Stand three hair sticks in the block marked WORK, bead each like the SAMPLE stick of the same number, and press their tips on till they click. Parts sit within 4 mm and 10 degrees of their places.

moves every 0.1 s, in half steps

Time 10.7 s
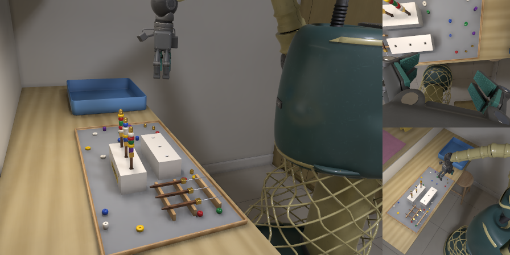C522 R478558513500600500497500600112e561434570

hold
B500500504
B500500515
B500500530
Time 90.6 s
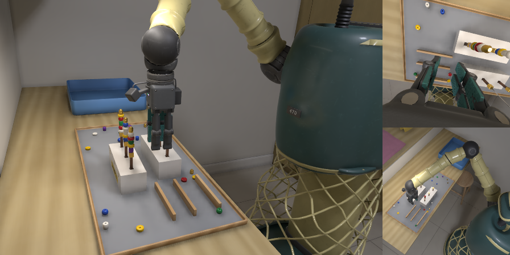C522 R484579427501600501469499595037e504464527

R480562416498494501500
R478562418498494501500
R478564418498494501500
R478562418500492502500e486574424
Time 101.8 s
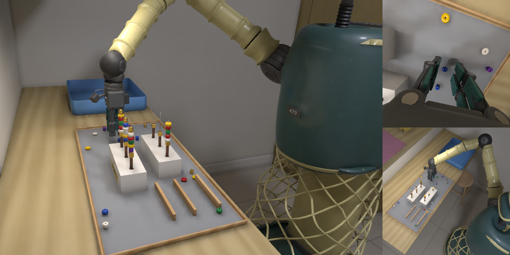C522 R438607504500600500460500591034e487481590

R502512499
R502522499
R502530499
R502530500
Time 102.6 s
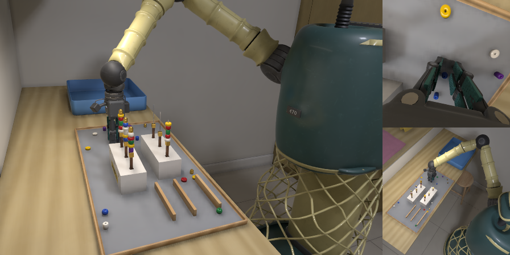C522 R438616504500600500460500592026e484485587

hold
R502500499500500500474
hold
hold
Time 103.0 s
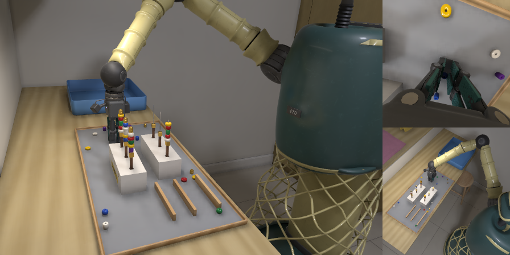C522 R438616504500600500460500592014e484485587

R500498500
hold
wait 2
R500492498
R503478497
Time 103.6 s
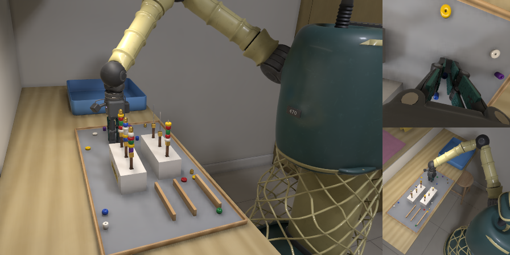C522 R438615504500600500460500592014e484484587

R513454491
R524434479e523466506
R538420464e527460499
R551418453e530454489
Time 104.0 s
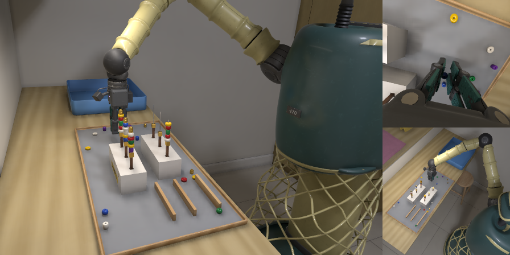C522 R443602500500600500460500591014e489478588

R557418448e531452483
R557418447e533454484
R558418451e533456486
R556418450e533458484
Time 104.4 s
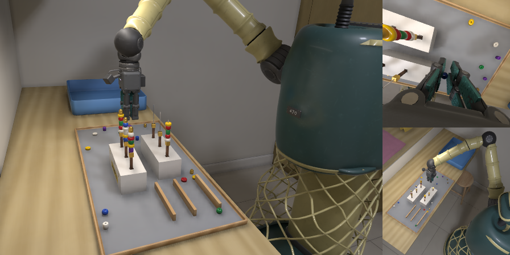C522 R455585489499600500460500592014e497467585

R559420447e532460479
R562428444e532462473
R565448440e526466463
R565472438e520474455
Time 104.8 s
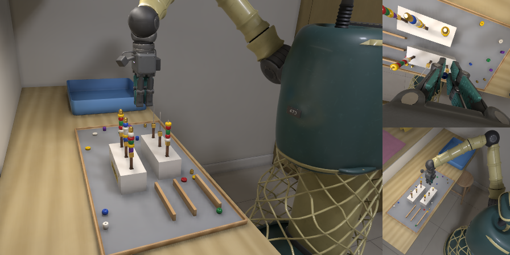C522 R468570477500600500460500592014e503458579

R555490448e512482460
R540500463e508490469
R523506481e500496484
R508508492
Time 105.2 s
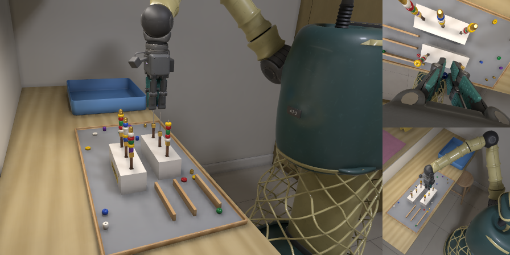C522 R477569469500600500460500592014e506456571

R500508498
R500506500
hold
hold
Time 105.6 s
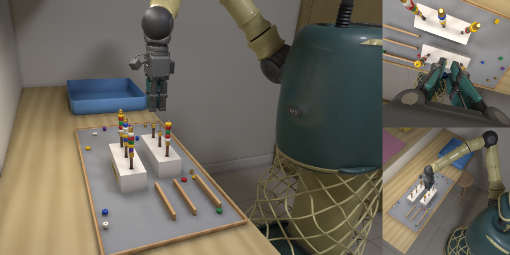C522 R478570468500600500460500591014e505456571

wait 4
R502502500
R502506500
R502508499
R500508498
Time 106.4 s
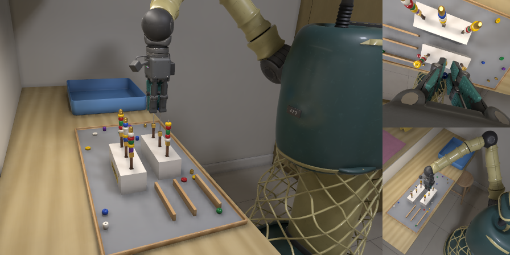C522 R478572468500600500460500591014e505456571

R500506500
R500506500
R500508500
R500508498
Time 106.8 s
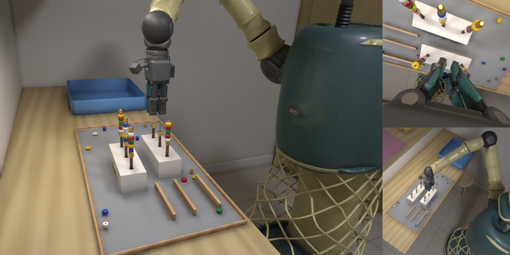C522 R478573469500600500460500591014e504456570

hold
hold
hold
R500504500
R500510500
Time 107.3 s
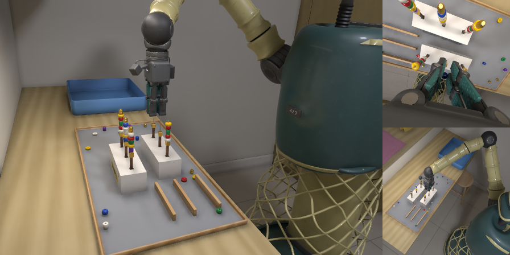C522 R478574468500600500460500591014e504457569

R502522500
R502532500
R500540500e486514488
R500544500e483518487
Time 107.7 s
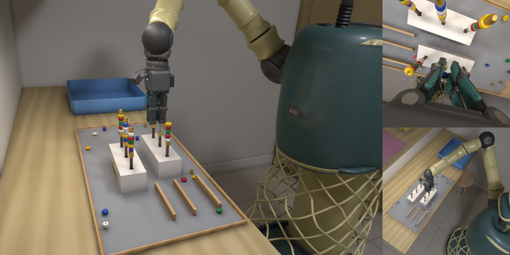C522 R478582468500600500460500592014e502458567

R502542500e487514486
R502532500e491510487
R502520500e494506492
R500510500500500500515e497504495
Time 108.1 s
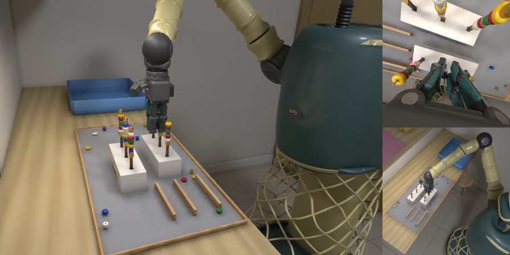C522 R478588469500600500460500591014e500461564

Re499502498
hold
hold
hold
hold
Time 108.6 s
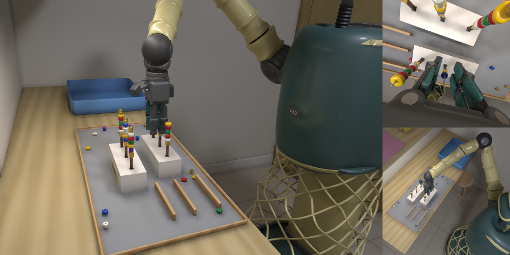C522 R478588469500600500460500591029e500461564

R500492500
R500480500500500500504
R500452500
R498428500e521480530
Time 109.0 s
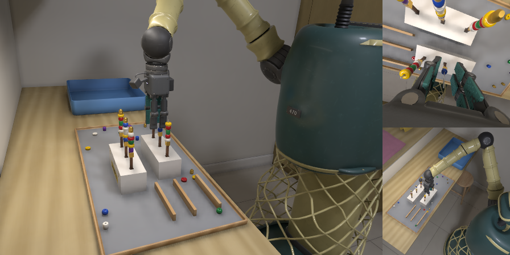C522 R477581469500600500460500592033e502459566

R491408502e523480539
R477406509e519484540
R444436519e501502537
R412474529e482522530
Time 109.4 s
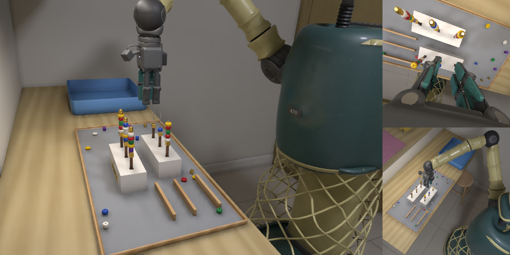C522 R469565472500600500460500591033e505457575

R394502535e470532521
R394516535e467536516
R407538532e463540507
R416562528e461544500
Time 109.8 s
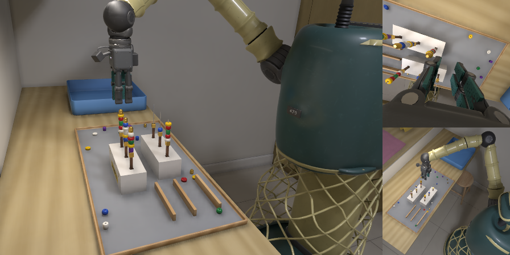C522 R448570479501600500460500591033e497465578

R425580526e460546496
R434590524e461548492
R439592521e461550490
R442590518e462552486
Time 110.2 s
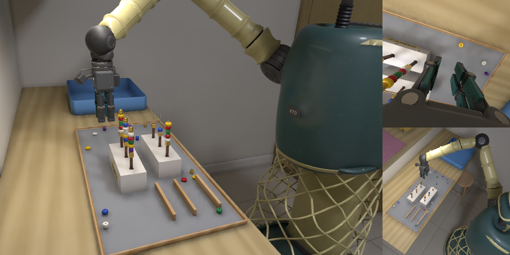C522 R433589484501600500460500591033e489475577

R444588517e464552487
R448580518e468548490
R459564514e473540491
R470548511e481530493
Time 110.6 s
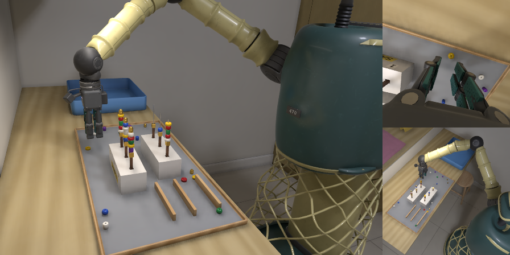C522 R423604487501600500460500592033e481486574

R482530506e489518495
R491514502e497508497
Re500502500
hold
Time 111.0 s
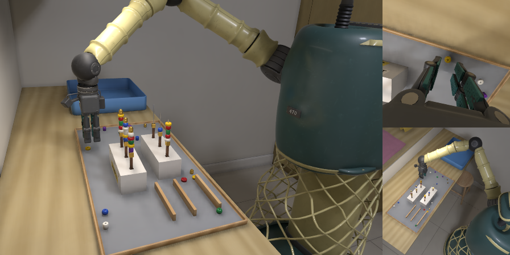C522 R421607488500600500460500591033e480489573

hold
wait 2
R500506500500500500496
R500514500
R500524500
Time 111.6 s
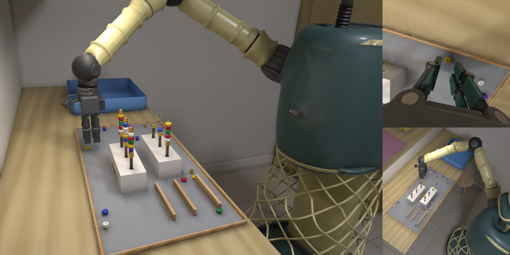C522 R421609488500600500460500591029e479489573

R500530498
R500530498
R500524500
R502516500
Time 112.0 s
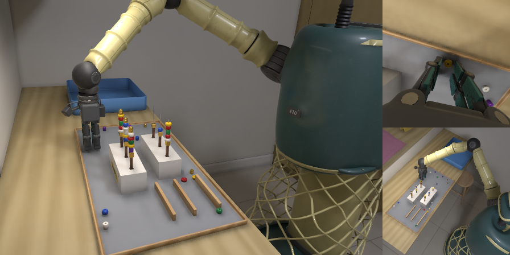C522 R421615488501600500460500591029e478492571

hold
R500502498
R500500500500500502471
hold
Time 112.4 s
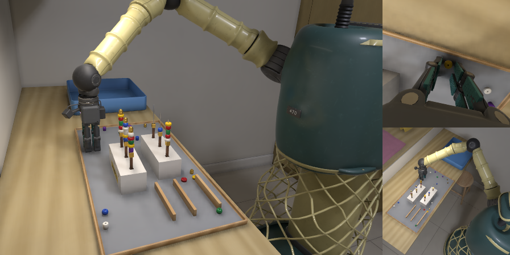C522 R421616488500600500460500591029e478492571

R500498500
hold
hold
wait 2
R502492499
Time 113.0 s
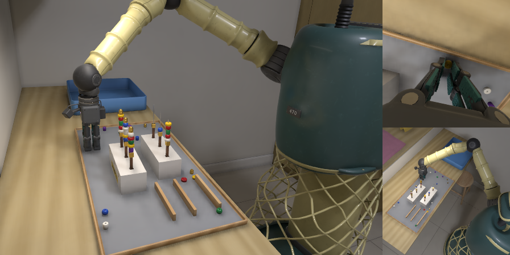C522 R421616488500600500460500591017e478492571

R502482499e502496509
R509460496e509484513
R520442495e517470515
R540428490e528454513
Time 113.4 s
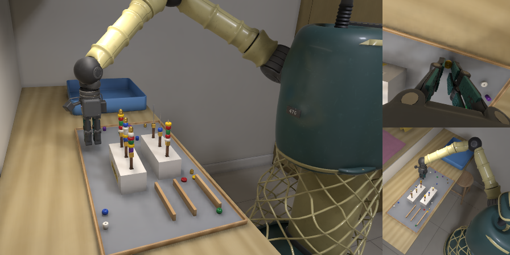C522 R423608487500600500460500591017e480488573

R558422484e532448512
R565420481e536446513
R564420483e536448513
R564420483e538450512
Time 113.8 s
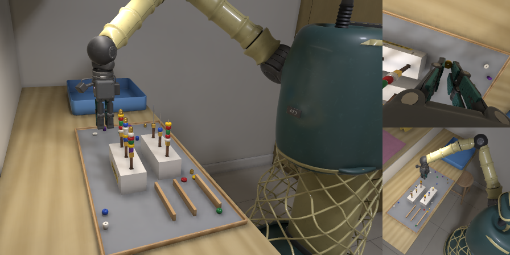C522 R436591484499600500459500591017e488476577

R565420481e538452512
R567420482e539454510
R567422480e539456510
R575434480
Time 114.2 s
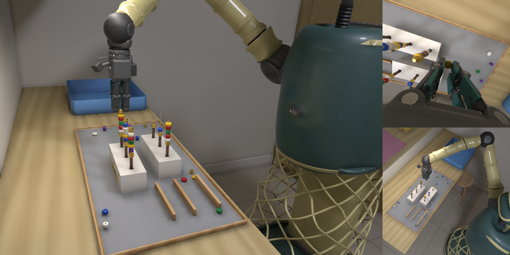C522 R450574480499600500460500591017e497466579

R585450476
R594472472
R596492473e524472488
R591504476
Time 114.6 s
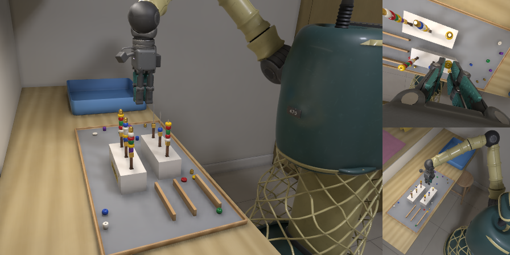C522 R469568475499600500460499591017e504457577

R582506480
R564506483
R545508487
R520510493
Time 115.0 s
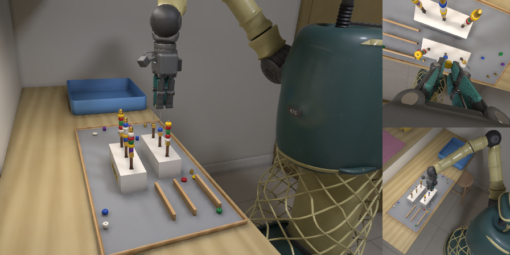C522 R482569472499600500460499591017e508453574

R507510498
R502506499
R500504500
R500502500
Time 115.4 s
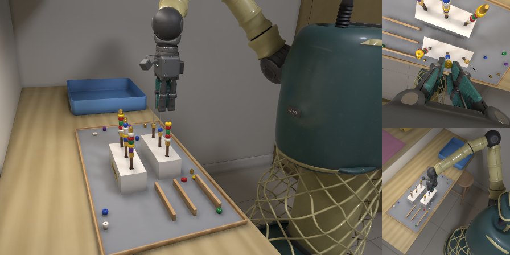C522 R484571471500600500460500591017e508453573

hold
hold
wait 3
R500502500e493506502
R500506500e493508502
